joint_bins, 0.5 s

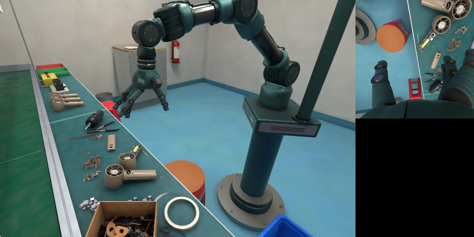R joints -35 49 61 -1 66 0, 618 426 177, 5 5 -100, 80 60 7, 126, tips 0 -76 144, 35 102 129, 12 74 147, -12 74 147, -35 102 129. Camera 438 993 446, 11 -88 -46, -99 -13 1

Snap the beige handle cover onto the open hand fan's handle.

144 181 54 131 147 144 255 128 128 128 128 128 128 128 128 128 128 128 128 128 128 128
